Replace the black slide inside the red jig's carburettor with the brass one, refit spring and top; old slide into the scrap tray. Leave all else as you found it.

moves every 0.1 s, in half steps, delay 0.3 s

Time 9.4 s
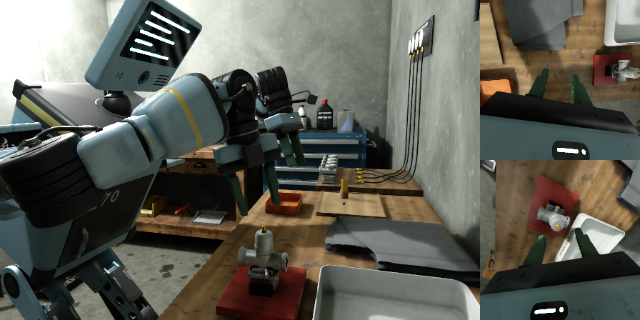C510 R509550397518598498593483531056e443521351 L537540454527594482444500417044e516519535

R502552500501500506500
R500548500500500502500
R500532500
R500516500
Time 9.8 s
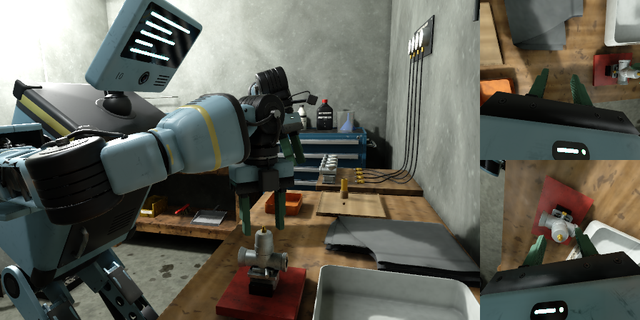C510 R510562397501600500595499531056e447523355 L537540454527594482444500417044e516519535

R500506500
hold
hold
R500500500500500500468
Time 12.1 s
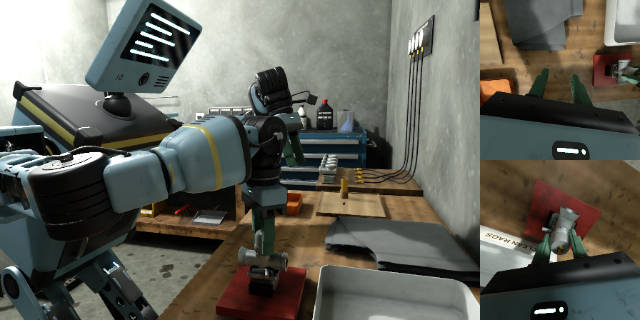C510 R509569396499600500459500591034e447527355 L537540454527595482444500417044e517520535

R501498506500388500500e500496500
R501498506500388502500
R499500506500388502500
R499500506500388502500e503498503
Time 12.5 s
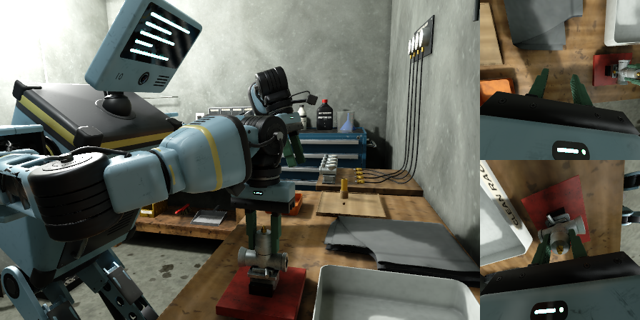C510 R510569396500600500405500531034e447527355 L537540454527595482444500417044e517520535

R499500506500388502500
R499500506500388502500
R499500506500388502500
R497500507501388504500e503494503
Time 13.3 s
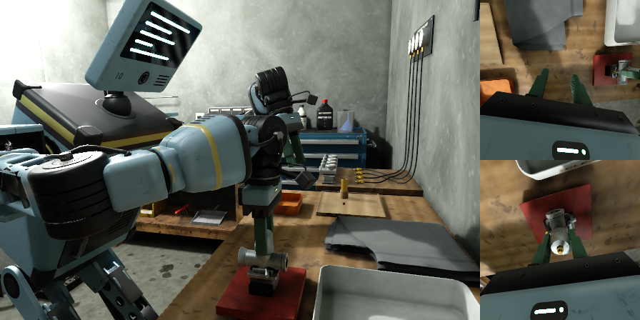C510 R510569396500600500478500403034e446527355 L537540454527595482444500417044e516520535

hold
hold
R500500500500500500500
hold
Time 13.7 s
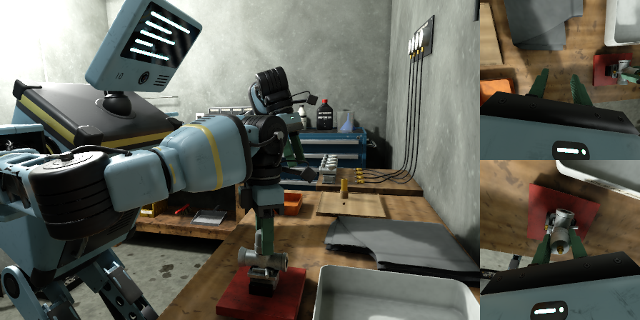C510 R510569397500600500517500401034e447527355 L537540454527595482444500417044e516520535

hold
hold
R500500500500500500510
R500500500500500500508
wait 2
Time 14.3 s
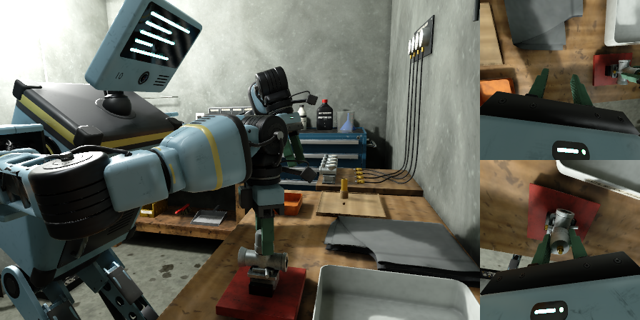C510 R510569397500600500517500401035e447527355 L537540454527595482444500417044e516520535

R498500500500516500500
R498500502500556500500
R498500502500592500500
R498500502500604500500e500498500
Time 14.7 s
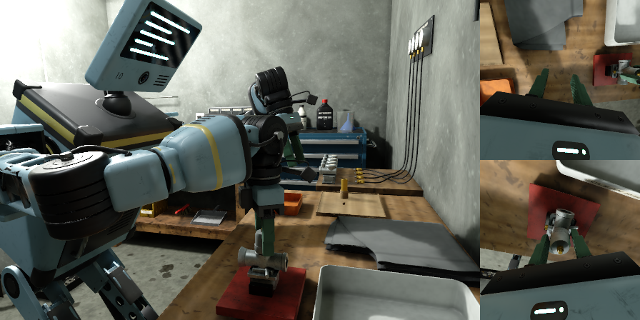C510 R510569397500600500516500401042e447527355 L537540454527595482444500417044e516520535

R500500500500606500500
R500500500500606500500
R500500500500606500500
R500500500500606498500e500496500
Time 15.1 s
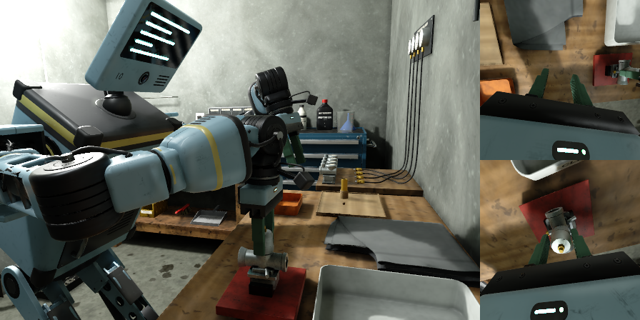C510 R510569397500600500452500412042e447527355 L537540454527595482444500417044e516520535

R500500500500606498500
R500500500500606500500
R500502500500606500500e500500500
R500500500500606500500
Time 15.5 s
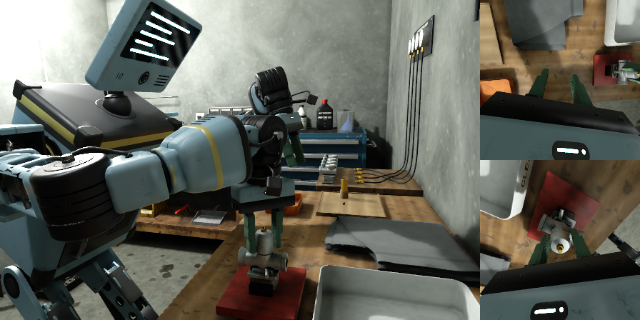C510 R510569397500600500404500472042e447528355 L537540454527594482444500417044e516520535

R500498498500608500500
R500498500500606498500e500498500
R500500500500606498500
R500500500500606500500
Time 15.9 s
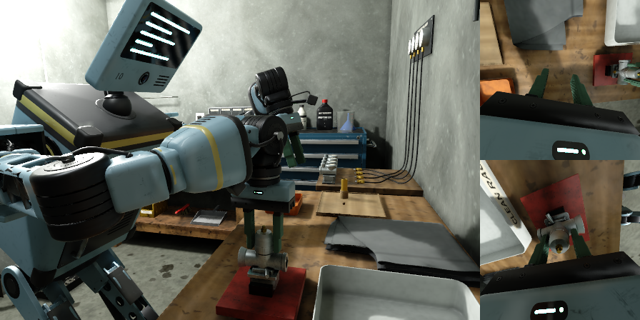C510 R510569397500600500413500549042e447528355 L537540454527595482444500417044e517520535

R500502498502606500500e502500502
R500500500502606498500
R500500500500606498500
R500502500500606500500e500500500
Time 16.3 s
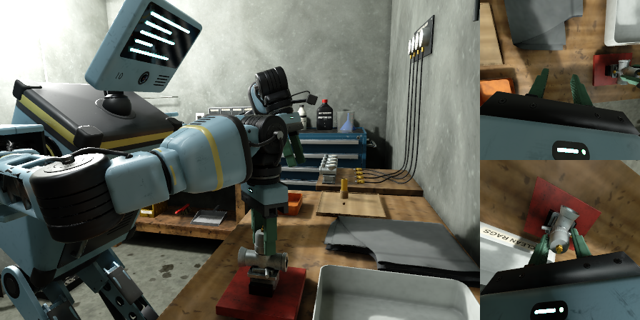C510 R510569397500600500474500597042e447528355 L537540454527595482444500417044e516520535

R500500500500606500500
R500498498500606500500
R500500500500606500500e498500498
R500500500500606498500
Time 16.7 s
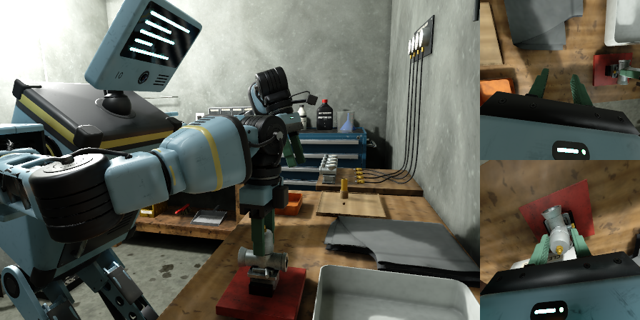C510 R510569397500600500551500586042e447528355 L537541454527595482444500417044e516519535

R500500500500590498500
R500500500502550500500
hold
R500500500500502500500
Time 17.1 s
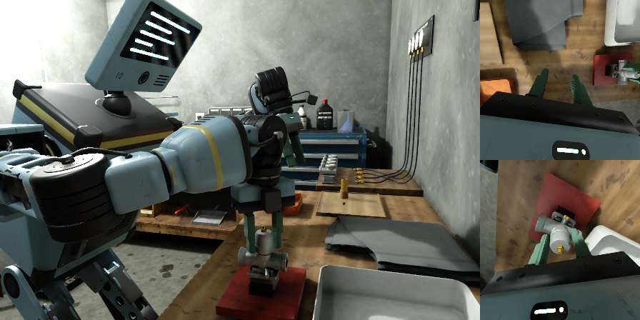C510 R510569397500600500597500526042e447528355 L537540454527595482444500417044e516520535

R500500500500500500483
hold
hold
hold
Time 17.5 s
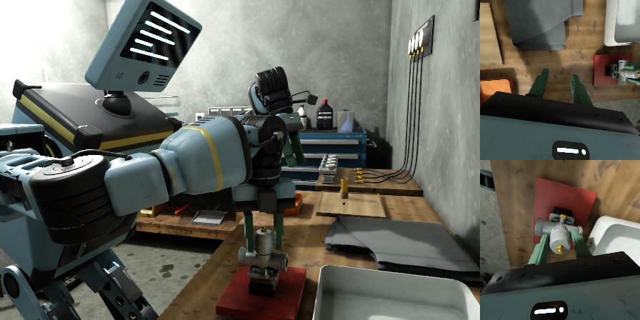C510 R510569396500600500599500512039e447528355 L537540454527595482444500417044e516520535

R500500500500482500500
R500500500500440500500
R500500500500404500500e500496500
R500500500500390500500
R500500500500390500500
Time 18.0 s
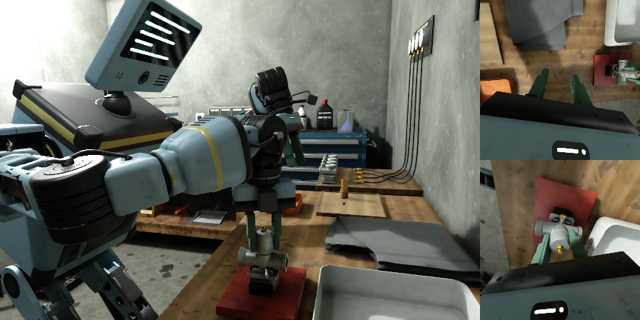C510 R510569397500600500598500517034e447529355 L537540454527595482444500417044e516520535

R500500500498390500500e502494502
R500500500498388500500
R500500500498388502500
R500500500498388502500
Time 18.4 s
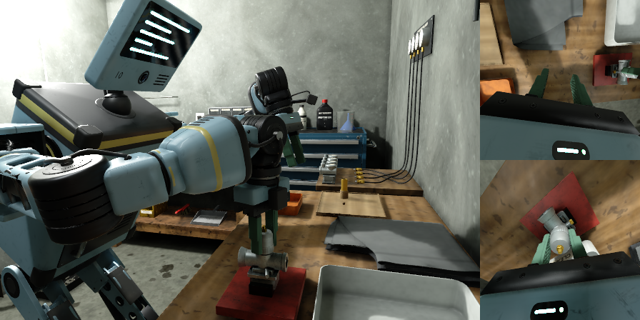C510 R510569397500600500559499580034e447528355 L537540454527595482444500417044e516519535

R500500500498388500500e500494500
R500500500498388500500
R500500500498390500500
R500500500498390500500
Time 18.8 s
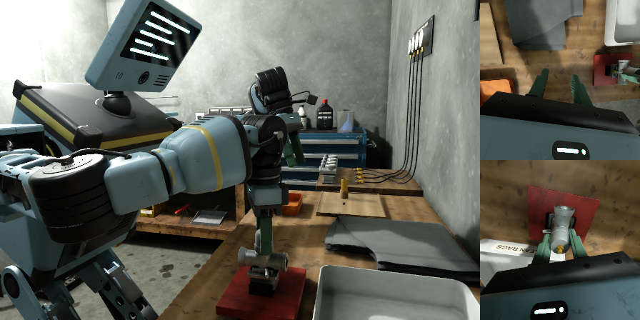C510 R510569396500600500481500598034e447528355 L537540454527595482444500417044e516520535

R500500500498388500500e500496500
R500500500498388502500
R500500500498388502500
R500500500500388500500e500496500
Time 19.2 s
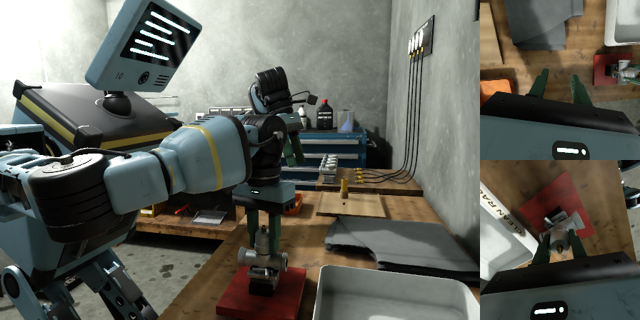C510 R510569396500600500415500552034e447528355 L537540454527595482444500417044e516520535

R500500500500390502500
R500500500500388502500
R500500500500388502500
R498500500498390502500e500496500
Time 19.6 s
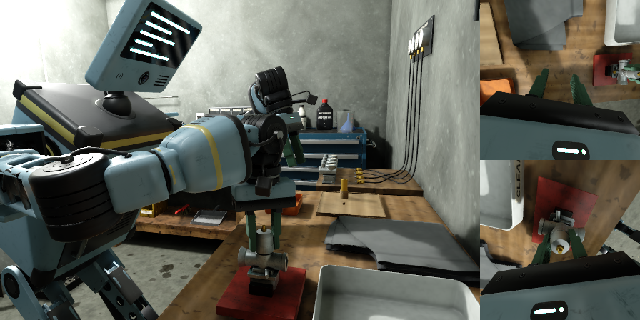C510 R510569396500600500404500472034e447527355 L537540454527595482444500417044e516520535

R500500500498390502500
R500500500498388502500
R500500500498388500500
R500500500498406500500e500494500
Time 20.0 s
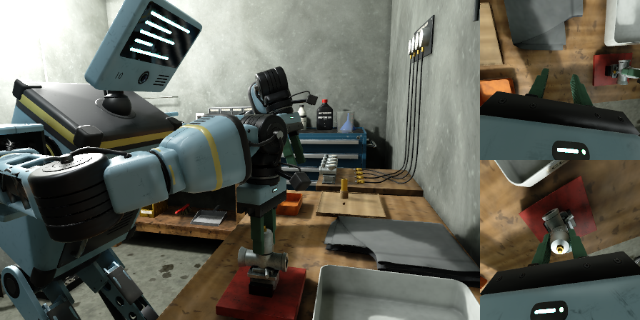C510 R510569396500600500456500410034e446527355 L537540454527595482444500417044e516520535

R500500500498448500500
hold
hold
R500500500500500500510
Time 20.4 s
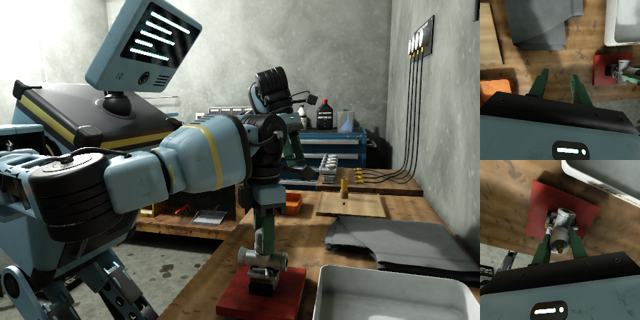C510 R510569397500600500532500405034e447527355 L537540454527595482444500417044e517520535

R500500500500500500508
R500500500498500500500
hold
R500500500500502500500
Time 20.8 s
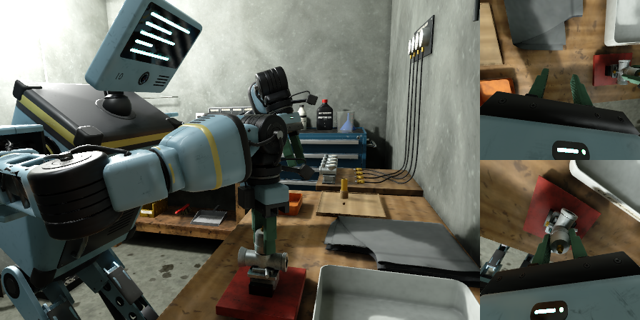C510 R510569397500600501539500408039e446527355 L537540454527595482444500417044e517520535

R500500500500534500500
R500500498500576500500
R500500500500598500500
R500500500500602498500e500496500
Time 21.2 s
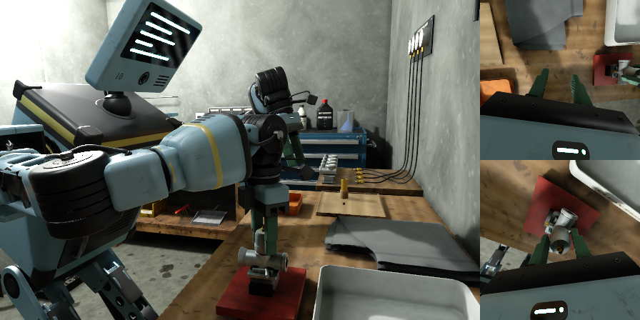C510 R510569397500600500538500408042e447527355 L537540454527595482444500417044e517520535

R500500500500602498500
R500500500500602500500
R500502500500604500500e500500500
R500500500500604500500
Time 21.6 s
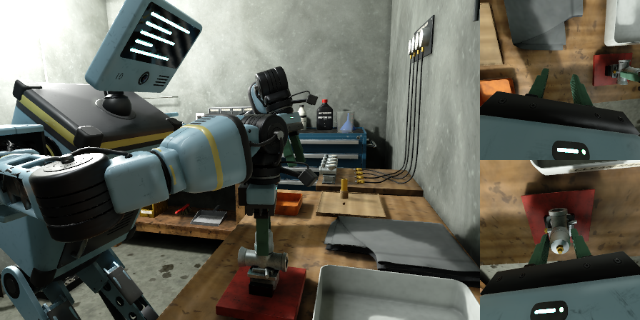C510 R510569397500600500475500403042e447527355 L537540454527595482444500417044e516520535

R500498500500602498500
R500498500500602498500
R500500500500602500500e498496498
R500502500500602500500
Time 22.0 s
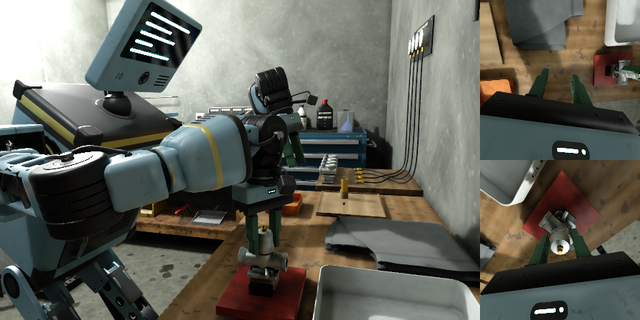C510 R510569396500600500414500448042e447527355 L537541454527595482444500417044e517520535

R500500500500602500500
R500500500500604500500
R500500500500604498500e500498500
R500500500500602498500
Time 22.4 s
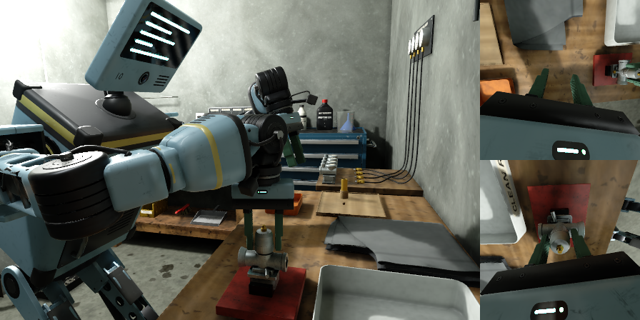C510 R510569396500600500402500521042e447527355 L537540454527595482444500417044e516520535

R500500500502602500500
R500502500502602500500e502500502
R500500500500602500500
R500498500500602500500
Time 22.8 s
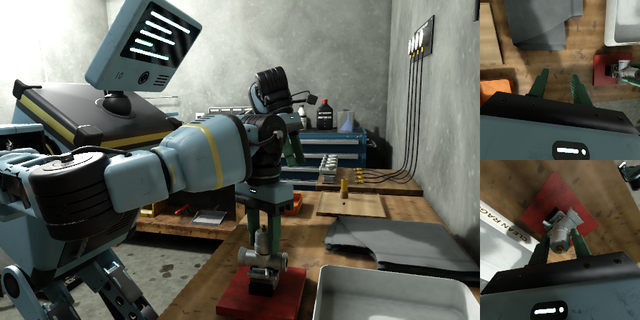C510 R510568396500600500445500583042e447527355 L537540454527594482444500417044e516519535

R500500500500604498500e502498502
R500500500500604498500
R498500500500602500500
R498502500500602500500e502500502
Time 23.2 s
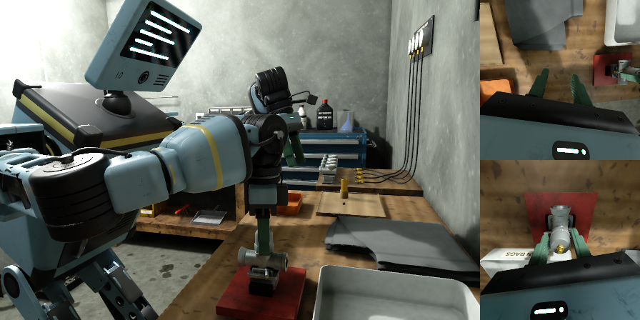C510 R510568396500600500518500598042e447528355 L537540454527595482444500417044e516519535

R500500502500602498500
R500498500500600498500
R500500500502568500500
R500500500502528500500
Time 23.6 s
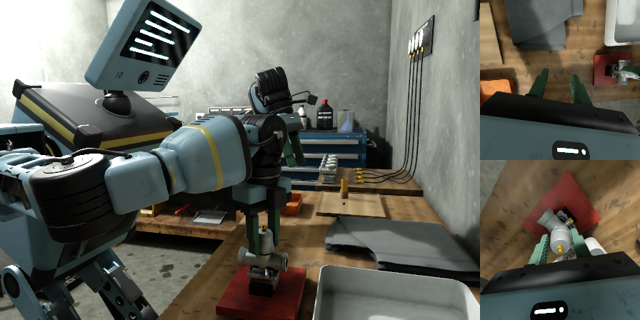C510 R510569396500600500581500558042e447528355 L537540454527595482444500417044e516520535

R500500500500506500500
R500500500500500500483
hold
hold
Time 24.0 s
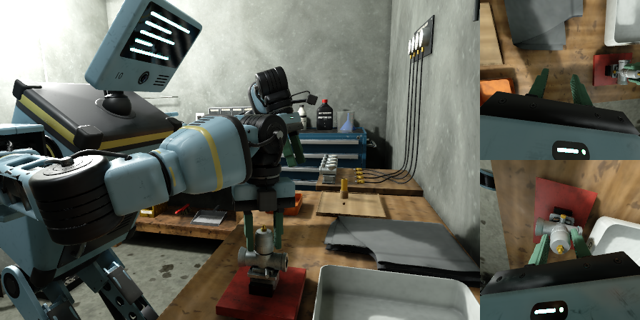C510 R510569397500600500599500512042e447529355 L537540454527595482444500417044e516520535

hold
R500500500500496500500
R500500500498462500500e500492500
R500500500498420500500
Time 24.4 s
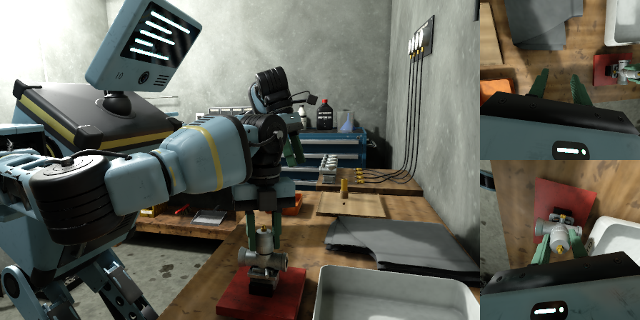C510 R510568397500600500599500512035e447529355 L537540454527595482444500417044e516520535

R500500500500396502500
R500500500500390502500
R500500500500388502500e498494498
R500500500498388500500
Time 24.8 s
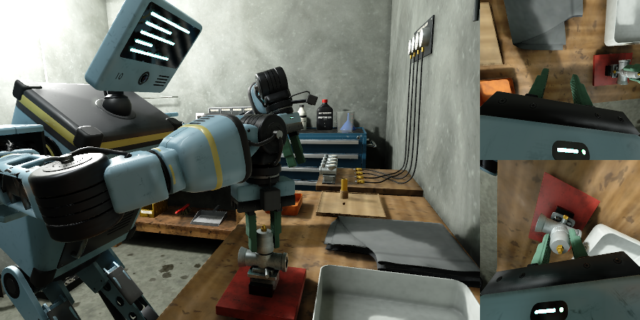C510 R510568397500600500592500540035e447528355 L537540454527595482444500417044e517520535

R500500500498388500500
R500500500498390502500
R500500500498390502500e503496503
R500500500500388500500
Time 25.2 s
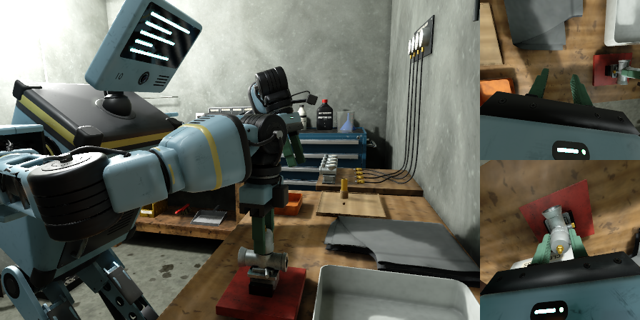C510 R510568397500600500532500595035e446527355 L537540454527595482444500417044e517520535

R500500500500388500500
R500500500498388500500
R500500500498388502500e498494498
R500500500500388502500
